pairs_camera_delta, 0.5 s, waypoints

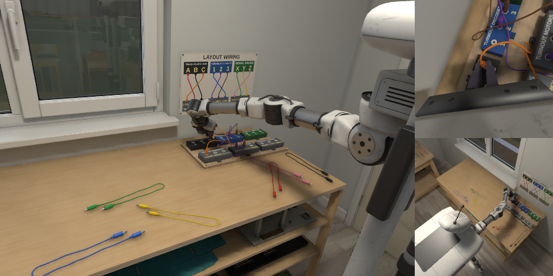R 10 -18 1361, 27 48 83, 86 26 -43, 11. Base. Camera 616, 7 -91 -41

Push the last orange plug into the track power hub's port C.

position x=-1 y=+9 z=+4 grip=-11 | base forward=+0 left=+0 turn_left=+0.0
